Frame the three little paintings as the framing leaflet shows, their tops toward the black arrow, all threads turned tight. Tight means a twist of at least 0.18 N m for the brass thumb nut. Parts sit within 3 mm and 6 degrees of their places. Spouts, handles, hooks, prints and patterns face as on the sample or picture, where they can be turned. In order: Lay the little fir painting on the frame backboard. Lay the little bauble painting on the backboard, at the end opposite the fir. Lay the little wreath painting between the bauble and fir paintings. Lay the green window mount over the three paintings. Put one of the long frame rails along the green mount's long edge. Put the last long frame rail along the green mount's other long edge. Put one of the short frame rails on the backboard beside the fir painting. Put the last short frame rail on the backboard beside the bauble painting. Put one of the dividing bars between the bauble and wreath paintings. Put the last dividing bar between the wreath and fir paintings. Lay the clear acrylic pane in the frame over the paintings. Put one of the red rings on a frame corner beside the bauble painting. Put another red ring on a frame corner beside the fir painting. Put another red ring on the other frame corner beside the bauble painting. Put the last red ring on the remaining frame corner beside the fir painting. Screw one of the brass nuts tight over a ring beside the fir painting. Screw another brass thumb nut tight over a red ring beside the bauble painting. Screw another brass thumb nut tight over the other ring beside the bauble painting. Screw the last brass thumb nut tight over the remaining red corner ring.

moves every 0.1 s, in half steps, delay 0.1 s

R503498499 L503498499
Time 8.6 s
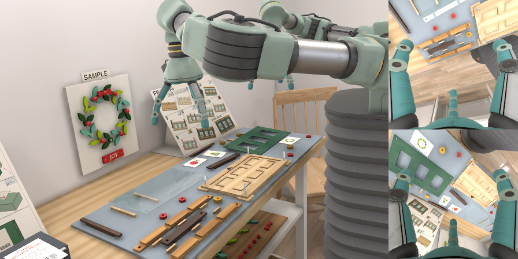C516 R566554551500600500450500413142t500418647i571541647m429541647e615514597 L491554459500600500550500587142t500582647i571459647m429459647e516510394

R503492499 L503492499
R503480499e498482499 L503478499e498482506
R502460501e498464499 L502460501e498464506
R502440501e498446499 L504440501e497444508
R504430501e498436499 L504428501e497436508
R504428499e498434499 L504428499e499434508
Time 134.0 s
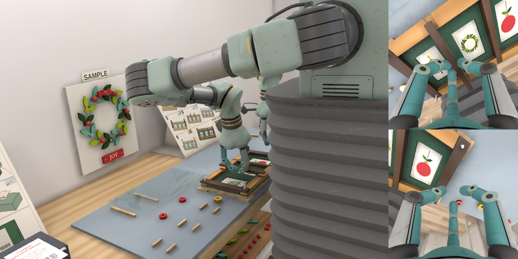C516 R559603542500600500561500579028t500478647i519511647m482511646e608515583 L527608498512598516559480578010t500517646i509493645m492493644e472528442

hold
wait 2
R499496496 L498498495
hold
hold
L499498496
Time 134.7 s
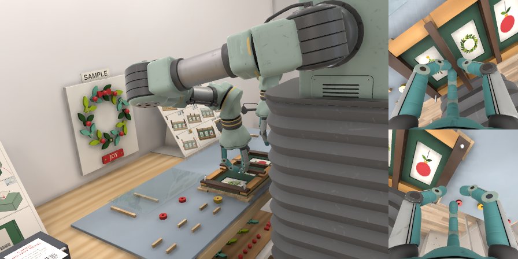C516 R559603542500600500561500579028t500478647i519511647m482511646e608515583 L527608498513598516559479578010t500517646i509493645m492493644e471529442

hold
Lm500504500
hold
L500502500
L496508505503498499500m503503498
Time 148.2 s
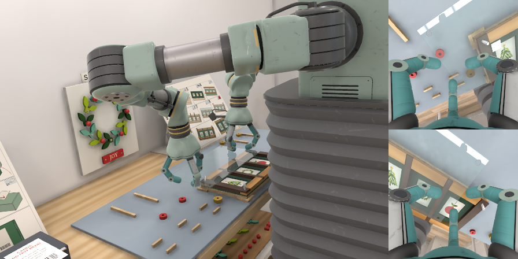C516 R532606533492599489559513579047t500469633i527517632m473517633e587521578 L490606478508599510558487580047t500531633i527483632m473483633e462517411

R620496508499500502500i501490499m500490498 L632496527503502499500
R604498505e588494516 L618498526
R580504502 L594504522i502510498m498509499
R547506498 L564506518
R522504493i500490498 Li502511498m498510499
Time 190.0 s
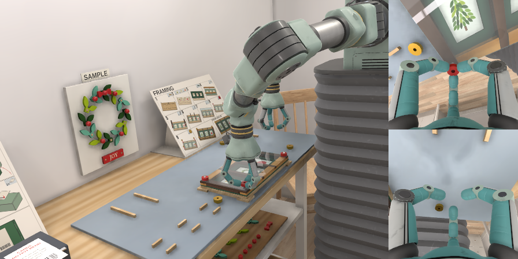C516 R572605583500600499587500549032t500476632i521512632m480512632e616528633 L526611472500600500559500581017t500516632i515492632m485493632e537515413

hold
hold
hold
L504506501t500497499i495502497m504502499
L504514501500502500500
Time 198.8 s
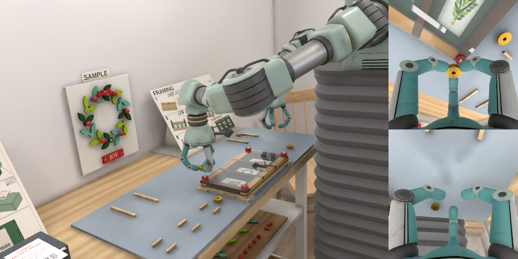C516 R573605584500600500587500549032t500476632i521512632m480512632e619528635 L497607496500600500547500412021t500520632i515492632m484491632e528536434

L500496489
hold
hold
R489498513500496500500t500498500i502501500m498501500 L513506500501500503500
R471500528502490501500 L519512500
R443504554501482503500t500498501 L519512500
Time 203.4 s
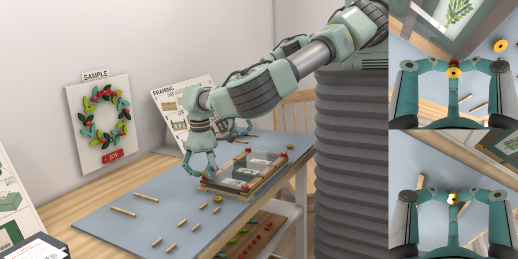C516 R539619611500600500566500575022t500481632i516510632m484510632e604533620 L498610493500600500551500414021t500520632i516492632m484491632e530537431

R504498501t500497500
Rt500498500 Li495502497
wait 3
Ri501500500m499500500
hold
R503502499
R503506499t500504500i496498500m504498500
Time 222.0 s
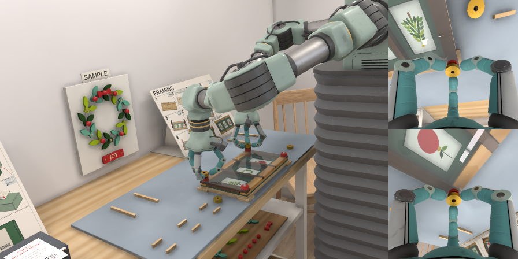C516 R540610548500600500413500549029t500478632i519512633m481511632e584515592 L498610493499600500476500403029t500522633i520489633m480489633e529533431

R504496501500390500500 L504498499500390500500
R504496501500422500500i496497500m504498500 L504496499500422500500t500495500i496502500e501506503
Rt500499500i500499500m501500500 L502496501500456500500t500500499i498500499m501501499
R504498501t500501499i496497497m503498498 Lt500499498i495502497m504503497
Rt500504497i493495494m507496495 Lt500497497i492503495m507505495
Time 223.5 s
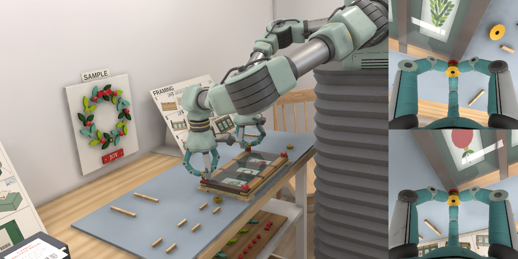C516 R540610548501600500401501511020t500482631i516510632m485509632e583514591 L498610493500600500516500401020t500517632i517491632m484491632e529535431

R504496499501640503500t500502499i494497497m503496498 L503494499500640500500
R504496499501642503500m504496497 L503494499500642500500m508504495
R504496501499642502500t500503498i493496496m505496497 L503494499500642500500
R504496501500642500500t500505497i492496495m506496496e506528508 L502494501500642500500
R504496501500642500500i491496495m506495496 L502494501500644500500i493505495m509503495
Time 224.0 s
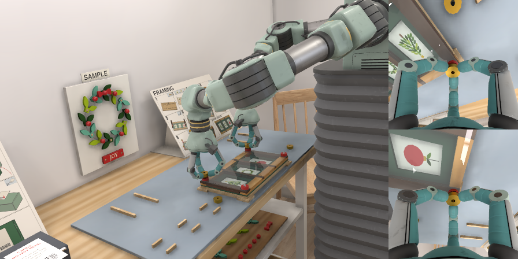C516 R540610548500600500452500588020t500482631i516509632m485509632e584516592 L498610493500600500427500431020t500517632i516491632m484492632e528531431

R504496501500644500500 L502496501500644500500
R504496501499644502500 L504494499500644500500
R504496501499644502500 L504494499499642502500
R504496501500642500500 L504494499499642502500e491478507
R504496501500642500500 L504494499500642500500
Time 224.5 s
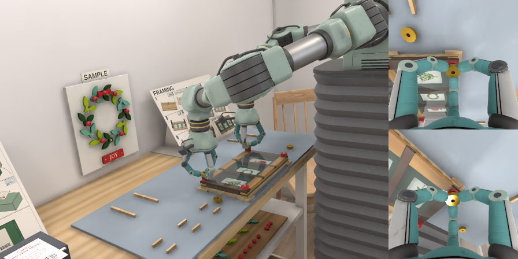C516 R540610548500600500548500588020t500481631i515509632m485508632e585521594 L498610493500600500403500523020t500518632i516491632m484492632e527529432

R502496501500642500500 L503494499500642500500
R504496501502642501500 L503496499500642500500t500496497
R502496501502642501500 L503496499499644502500
R504496501500644500500 L503494499499644502500
R504496501500644500500 L503494499499644502500
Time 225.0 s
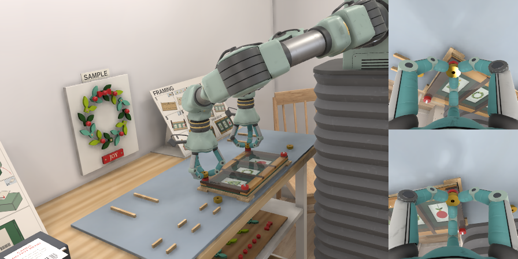C516 R540610548501600500600499509020t500481631i515510632m484508632e587525595 L498610493500600500466500594020t500518632i516492632m484492632e525525432

R504496501500644500500 L503494499498642499500
R504496501500642500500i494495495m508496495 L503494499498642499500
R504496501500642500500 L503494499498642499500
R504496501500642500500 L504494499500642500500
R503496503502642501500 L504494499500644500500
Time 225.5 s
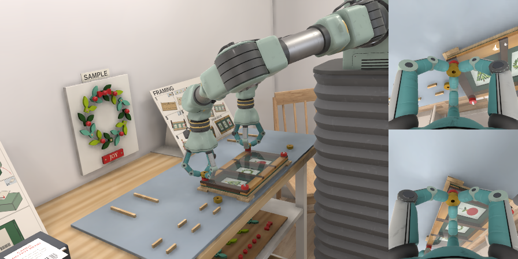C516 R540610548500600500562499422020t500482631i515510632m484509632e588531596 L498610493500600500560500580020t500519632i516492632m484492632e525522433

R503496503502642501500e512542496 L504494499499644502500
R503496503502644501500 L504496499499644502500
R506496502499644502500 L503496499500642500500e492480512
R506496502499644502500 L503496499500642500500
R506496502500638500500 L503494499500638500500
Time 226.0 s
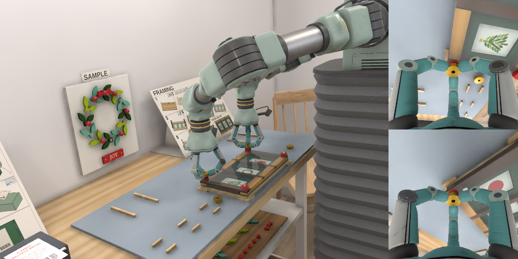C516 R540610548500600500468500405020t500482631i516510632m485509632e591539596 L498610493499600500600501494020t500518632i517492632m485492632e524520434

R506496502500620500500 L503494499500622500500
R504496501500590500500t500503498i494496496m505495496 L503494499500592500500t500496498i494503497m506502497
R504496499500532500500t500501499i498499499m502498499 L503496499500532500500t500499499i498501499m502501499
R504496499500472500500t500499500i500501500m499500500 L503496499500472500500t500501500i501500500m499500500
R504496499500416500500t500498500i501501500m498501500 L504496501500416500500t500503500i501499500m498499500
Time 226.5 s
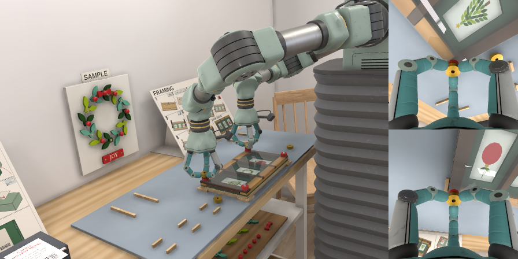C516 R540610549500600500418501443021t500482631i517511632m485510632e593544595 L498610493500600501576501435022t500519632i518492633m485491633e523517435

R504496499500382500500t500497500i502501500m498501500 L504494499500382500500t500503500i501499499m498499499
R504496499500364500500 L504496501500366500500
R504496499500360500500m499501500 L504496501500360500500
R503498499500358500500 L504498501500358500500i500499500m498499500
R503498499498358499500 L504496501500358500500i500498501m498499501
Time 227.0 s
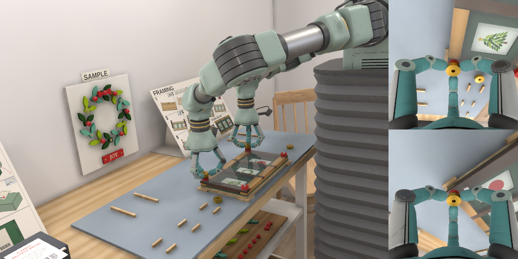C516 R540610549500600500485501401027t500479631i518512633m482511633e591538596 L498610493500600500599500511026t500522632i520491632m482490632e524519434

R503498499498358499500 L504498499500358500500t500501501
R504496501500358500500t500499501m499500500 L504496499500358500500
R504498501500358500500i501499500 L502496501502358501500
R504496501500358500500 L502496501502358501500
R504498501500358500500 L502496501502358501500
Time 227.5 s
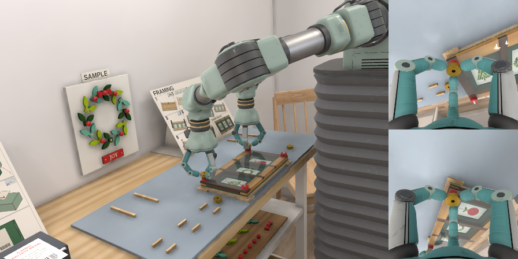C516 R540610548500600500575500434028t500478632i519512633m481511633e588531596 L498610493500600500546500589029t500523633i519489633m481489633e525522433

R502496501500358500500 L503496499500356500500e501514503
R502498501500358500500 L503496499500356500500
R503496499500358500500 L504498501500358500500
R504496501500358500500 L504498501500358500500
R504496501500358500500 L504498501500358500500
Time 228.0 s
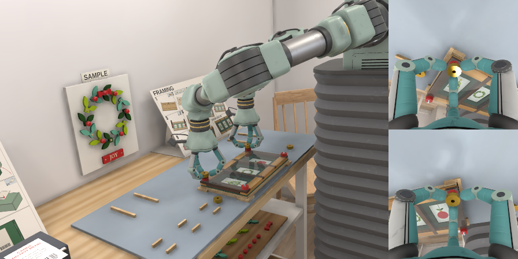C516 R540610548500600500597500526028t500478632i519511633m481511633e586525595 L498610493500600500450500587029t500523633i519489633m481489633e526525432

R504498501500358500500 L502496501500358500500
R503498499500356500500 L504496501500358500500
R503498499500356500500 L502496501502358501500e502510501
R504496501500358500500 L502496501502358501500
R504498501500358500500 L503496499502358501500
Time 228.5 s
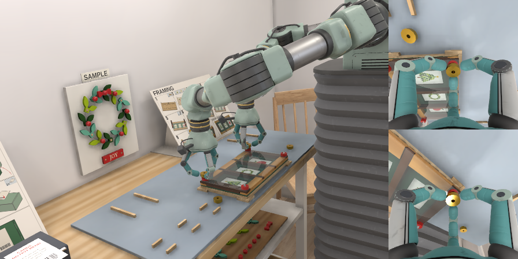C516 R540610548500600500531500595028t500478632i519511633m481511633e585520593 L498610493500600500400500507029t500523633i519489633m481489633e527528432

R504498501500358500500 L504496499500358500500
R502498501500358500500 L504498499500356500500
R504498499500358500500 L504498501500356500500
R504496499500358500500 L502498501500358500500
R504496501500358500500 L502496501500358500500
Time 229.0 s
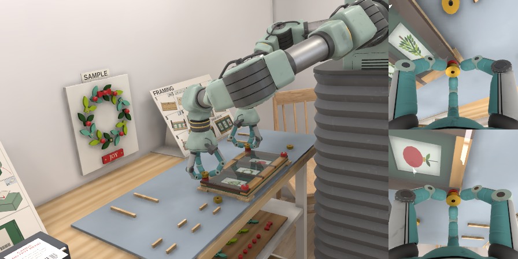C516 R540610548500600500438500579028t500478632i519511633m481511633e584516592 L498610493500600500440500420029t500523633i519489633m481489633e528531431

R504496501501358498500 L502496501500358500500
R502498501501360498500t500504500i496498500m504498500 L504496501502360501500t500495500i496502500m504502500
R502498501500378500500t500505500m504497500 L504496499502380501500
R502498501500404500500i495498500m504497500 L504496499502404501500t500495500i495502500m505502500
R504498499500440500500t500499500i499499499m500499499 L503496499500440500500t500501500i499500499m501501499
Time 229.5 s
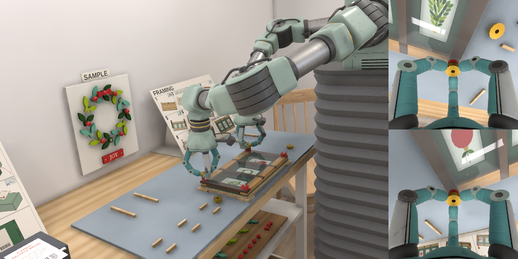C516 R540610548500600500400500496023t500481633i517511633m484509633e583513590 L498610493499600501529501404023t500519633i517490633m483490633e529535431

Rt500501498i496497497m504498497 Lt500499498i495502496m504503496
R504498501t500504497i494495495m507497495 Lt500496496i492504494m507505494
Rt500503498i496496497m505498497 Lt500494496i491505494m509506494
Ri495496497m505498498 Lm508505495
Rt500503499m505498498 Lt500496498
Rm505498497
hold
R506494502t500503498 L503494499i491504495
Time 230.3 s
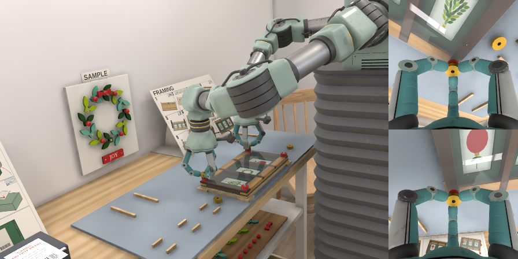C516 R540610548501600500403501478021t500482632i516510633m484508632e583513590 L498610493500600500546500411020t500518631i516491632m485491632e530536431

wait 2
Ri494495495m506498496
Rt500504498i493495495m507497496
Rt500505497i492494494m508497495
hold
R504496501500516500500 L503494499500516500500
R504496501500542500500e504512506 L503494499500542500500
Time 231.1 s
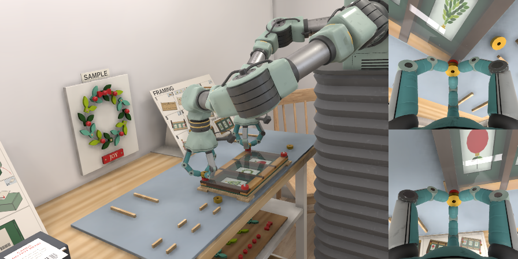C516 R540610548501600500403501478020t500482631i516510632m485509632e583513590 L498610493500600500546500411020t500518631i516491632m485491632e530536430

R504496499499576502500 L503494499500576500500
R504496501499608502500m507496496 L503496499500608500500m508503496
R504496501499628502500 L503496499500628500500
R504496501500638500500t500503499i492498496m505496497 L503494499499638502500
R504494501500642500500t500502499m504496497 L503494499499642502500m508503495
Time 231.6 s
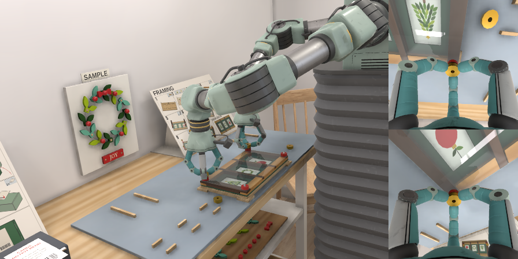C516 R540610548500600500407500537020t500482631i517508632m486510632e584515591 L498610493500600500487500401020t500518631i516491632m484491632e529534431

R504494501500642500500t500503498 L503494499499642502500e489476507
R504494501499644502500t500504497i491497495m506496496 L503494499500644500500
R504496501499642502500t500505497i490497495m506496496 L503494499500642500500m509504495
R504496501501642503500 L503494499500642500500
R504496501500642500500 L503496499499642502500
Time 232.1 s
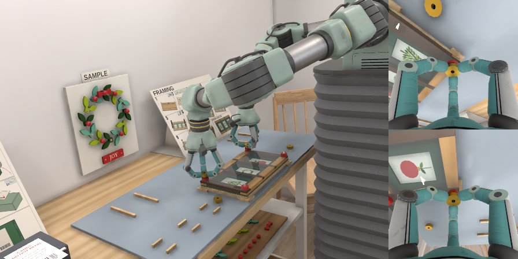C516 R540610548500600500480500598020t500482632i517508632m485509632e584517593 L498610493500600501410500456020t500517631i516491632m484491632e527530431

R506496502500644500500 L503496497499642502500
R506496502500644500500 L503496497499642502500i492506495
R506496502500644500500 L503494497497642501500m510503494
R504496501500642500500e508530507 L503494497497642501500i493505495
R504496501500642500500 L503494499499642502500
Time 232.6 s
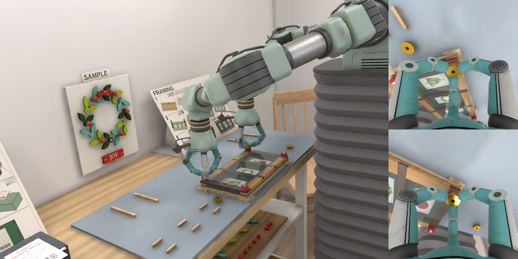C516 R540610548501600500571500571020t500481632i516508632m485508632e585521594 L498610493500600500414500551020t500518632i515491632m484491632e526527432

R504496501502642501500 L503494499500644500500
R506494502502642501500 L501494498500644500500
R506496502502642501500 L501494498500642500500
R506496502499644502500 L501496498499642502500
R504496501499644502500 L501496498499642502500e493484508
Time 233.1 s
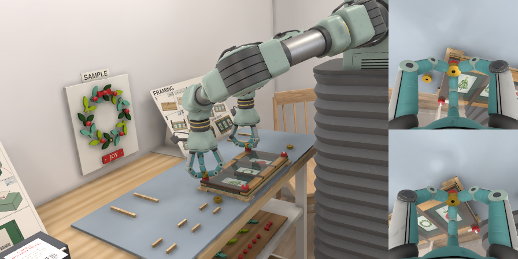C516 R540610548501600500598500480020t500481632i515509632m484508632e587526595 L498610493500600500495500600020t500519632i515492632m484491632e526524432

R504496501499644502500 L503496499499642502500
R504494501500642500500 L503494499499642502500
R504494501500642500500m508496495 L503494499498642499500
R504494501500642500500 L502494501498642499500
R504496501500642500500 L502494501498642499500m508502495
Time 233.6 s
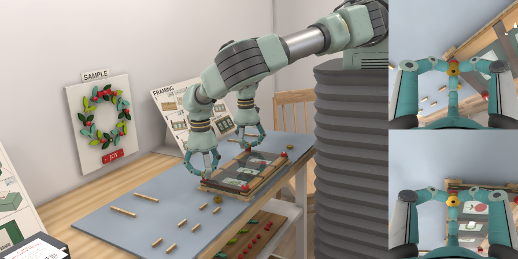C516 R540610548500600500537500407020t500482631i515509632m484509632e589532596 L498610492500600500580500559020t500519632i516492632m485491632e525521433

R504496501500642500500t500504498i494498496e514542496 L502494501500644500500
R504496501499642502500t500504497i493497495 L502496501500644500500
R504496501499642502500m508495495 L502494501499644502500
R504496501500630500500i492496495 L502494501499630502500e492482512
R504494501500610500500t500504498 L503494499499610502500
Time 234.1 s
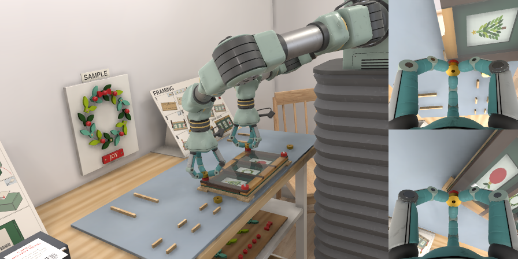C516 R540610548500600500443500418020t500483631i516510632m484509632e592540596 L498610492500600500594500465020t500519632i517492632m485491632e524519434

R504496501500562500500t500502499i496498498m504497498 L503494499500562500500t500497499i496502498m504501498
R504494501500502500500t500499500i499500500m500500501 L503494499500502500500t500501500i499500500m500501500
R504494501500442500500t500498500i501501500m499501500 L504494499500442500500t500502500i501500500m499500500
R504496501500398500500t500497499i502501499m498501499 L504496499500396500500t500503500i502499500m498499500
R503496499499372502500t500497500m498501499 L504496499500372500500t500503500i501499499m498499500
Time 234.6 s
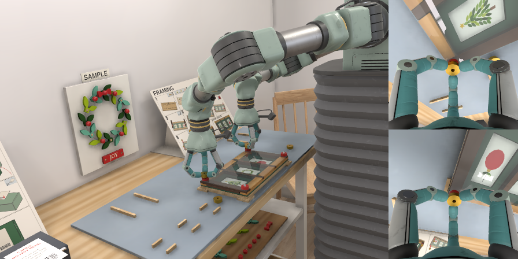C516 R541610549501600500429501430024t500481631i517511633m483510633e592543596 L498609492499600500586501448023t500520632i519492633m485491632e523517435

R503498499500360500500t500498500 L502498501502362501500t500501500m498499500
R503496499500358500500 L502498501502358501500i500499499
R504498499500358500500 L502498501502358501500m499499500
R504498499500358500500i501501500 L504496501500358500500t500501500i500499500m498499500
R504498501500358500500 L504496499500358500500
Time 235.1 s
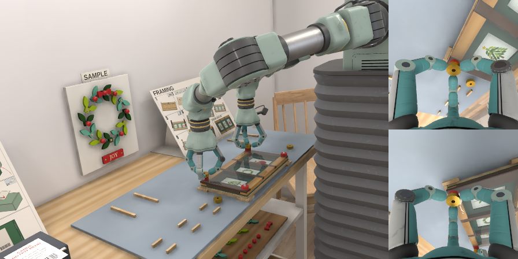C516 R541610549500600500516500401027t500479631i518511632m481511632e590536597 L498610492499600500592501540027t500522632i519490632m482489632e524520433

R504496501500358500500t500500501i501500500 L504496501500358500500
R502496501500358500500t500499501 L504498501502358501500i500499500
R502496501500358500500 L502498501502358501500
R503498499500358500500 L503498499502358501500e502510501
R502498501500358500500 L503496499500358500500t500500501
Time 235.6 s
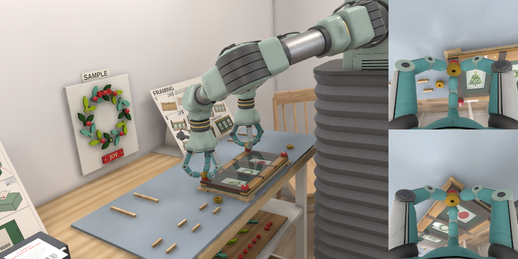C516 R541610549500600500591500459029t500478632i519511632m481511632e588528596 L498610493499600500517500599029t500523632i519489632m481489632e525523433

R504498499500358500500 L503496499500358500500m500500501
R504496501500358500500 L504496501500356500500
R504496501500358500500 L504498501500356500500
R504496501501358498500 L504498501502356501500
R502498501501356498500 L502498501502358501500
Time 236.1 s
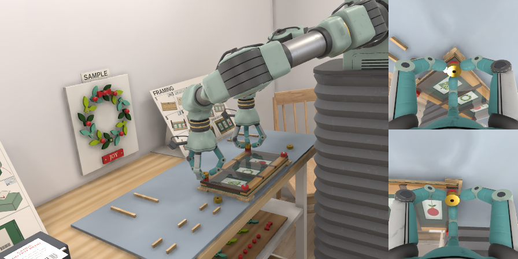C516 R541610549500600500584500554029t500478632i519511632m481511632e586523595 L498610492500600500427500568029t500523633i519489632m481489633e526526432

R503498499500356500500 L503496499502358501500
R502498501500358500500 L503496499500358500500
R504496501498358499500 L504496499500358500500
R504498501500358500500 L504498501500358500500
R504496501500358500500 L504498501500358500500
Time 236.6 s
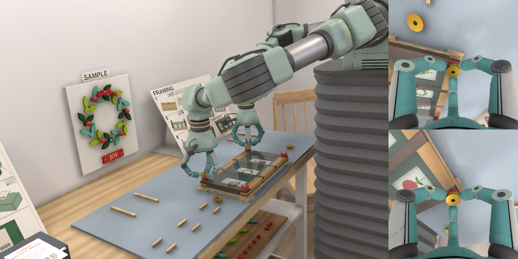C516 R541610549500600500501500600029t500478632i519511632m481511632e585518593 L498610492500600500403500476029t500523633i519489632m481488633e527529431

R504498499500358500500 L502498501500358500500e503514503
R503496499500358500500e495496490 L502496501502358501500
R502498501500358500500 L502496501502358501500
R504498501500358500500 L504496501502358501500
R504498501500358500500 L504498501501358498500
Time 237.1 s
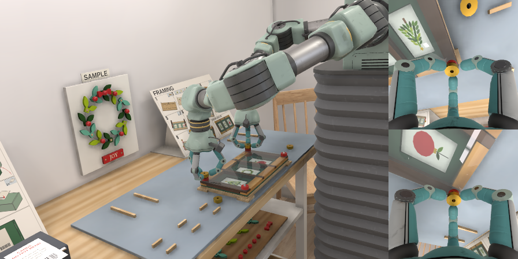C516 R541610548500600500417500556029t500478632i519511632m481511632e584515592 L498610492499600500466500406029t500523633i519489632m481489633e528532431

R504496499500368500500t500505500i496498500m504498500 L504498499501368498500t500495500i496502501m505503500
R504498499501390498500 L502496501500390500500
R502496501500422500500i496498500m504498500 L503496499500422500500t500495499i496502500m505503499
R502498501500456500500t500503500i501500500m500500501 L502496501499456502500t500499499i500500499m501501499
Rt500499500i499499499m501500499 Lt500499498i495502497m504503497
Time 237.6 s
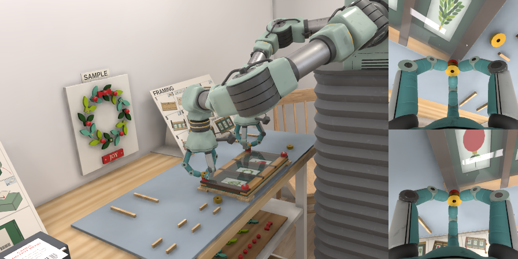C516 R540610548500600500402500481022t500482632i517511633m483509633e583513590 L498610492500600500543500410022t500518633i518491634m484490634e530536430

Rt500501498i496497497m505498497 Lt500496497i491504495m507505495
Rt500503497i492495495m508497495 Lt500494496i488505493m509506493
Ri493495496m507497496 Li489504494m509505494
R504496499500504500500t500504498i492495496m508497496 L503496499500506500500t500493496i488505493m510506493
R504496499500528500500t500507496i488493492m512494492 L503496499500528500500t500489493i482508487m516509488
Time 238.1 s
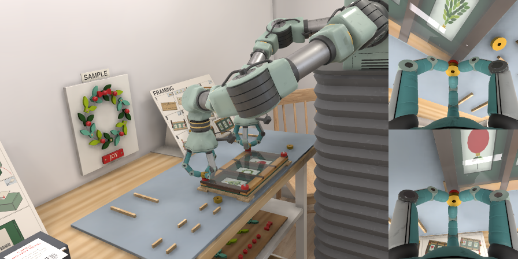C516 R540610549500600500403500476020t500483631i516510632m484508632e583513590 L498610493499600500547500412020t500518632i517492632m485492632e530536431

R504496499500558500500t500508495i487492491m513493491 L503496499500558500500t500487492i480509485m518510486
R504496499500594500500t500509495i486492490m514492490 L503494499500594500500
R504496499500620500500t500510494i484491489m516491489 L503494499500620500500i481510485
R504496499499636502500t500511493i482490487m517490487 L503494499500634500500t500491495i485508490m515508490
R504496501499642502500t500512492m517490486 L503494499499640502500t500493495i486507490m513507491
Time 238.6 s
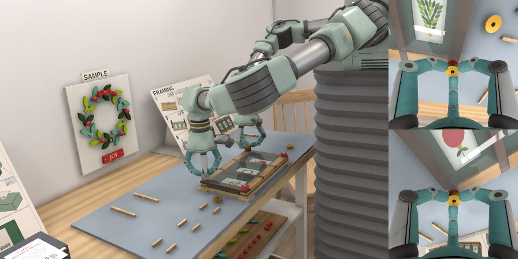C516 R541610548501600500404501527020t500483631i516509632m485508632e583514591 L498610493500600501497501400020t500517632i516491632m485492632e529535430

R504496501501642503500i481490486m518490486 L503496499499642502500t500491495i485508489m515508490e488478509
R504496501500642500500m517490486 L503496499499644502500t500490494i483509488m516509488
R504496501500642500500 L504496499498644499500t500489493i482510486m518509487
R503496503500644500500e506526508 L504496499497642501500
R503496503502644501500 L504496499497642501500t500490493i483510487
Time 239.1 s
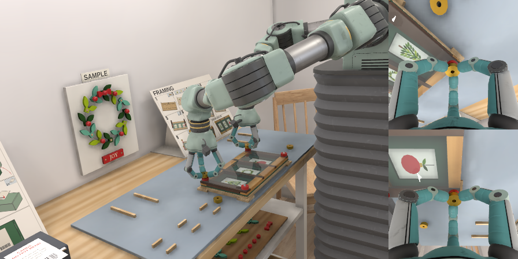C516 R541610548501600500470500595020t500483631i517509632m485508632e584517592 L498610493500600501415500447020t500517632i516490633m484492633e528530431

R503496503502644501500 L505496498497642501500
R503496503502642501500 L503496497498642499500
R503496503501642503500 L503496497498642499500
R505496504502644501500 L503496497500642500500i484510487m518507487
R504496506502644501500i482492486 L503496497499644502500
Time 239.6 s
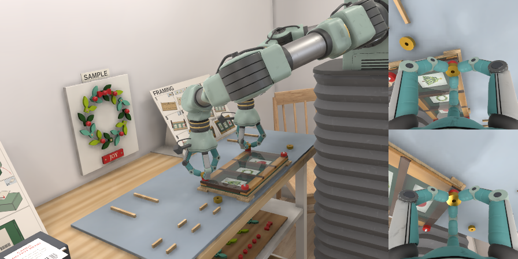C516 R540610548500600500563500578020t500483632i516509632m485508632e585521594 L498610493500600500409500542020t500517632i515491633m484492633e526527432

R504496506500644500500 L503496497499644502500
R504496506500644500500 L503496497499644502500
R504496506500644500500 L503494497499642502500
R507496505500644500500 L503496497499642502500e493482508
R505496504502644501500 L501496496499642502500t500489493i486510488m520504487
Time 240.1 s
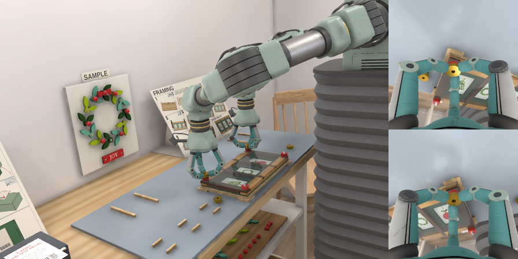C516 R540610548500600499600500490020t500482632i516509632m485508632e587526595 L498610493500600500485500599020t500518632i514490632m483494632e525525432

R505496504502644501500 L501496496499644502500
R505496504500644500500t500512492m516489486e510538501 L501496496499644502500
R505496504500640500500 L501496496499640502500i488512488m521500487
R504496501500614500500t500511493i480495487m515486486 L501496498499616502500
R503496503500586500500i478499487m513483486 L501496498500586500500i489515488m522497488
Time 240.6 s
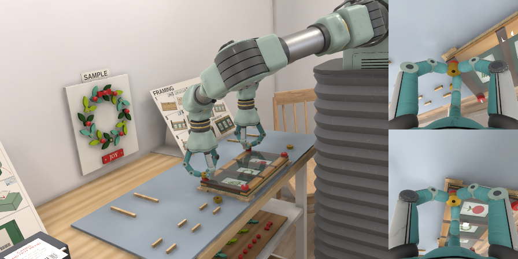C516 R540610548500600500548500412020t500483631i519504632m487513632e589532596 L499610493500600500573500568020t500518632i513488632m482498632e524522433

R504498499500474500500 L503496499500474500500
Ri477501486m512481486 Li490518487m523494488
hold
R501498498
Ri481500487m515483485 Lt500490494i487517487m521495488
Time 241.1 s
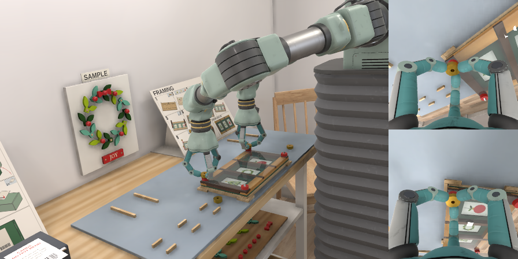C516 R541610549500600500550500414020t500483632i515506632m484511632e589532596 L499610492499600500571500570020t500517632i516488632m484496632e525522433

R499498497500506500500
R499496497500518500500
R499496497500534500500i481500488m515482486
R501496498499552502500 Li487518487
R501498498499558502500i480502488m514481485
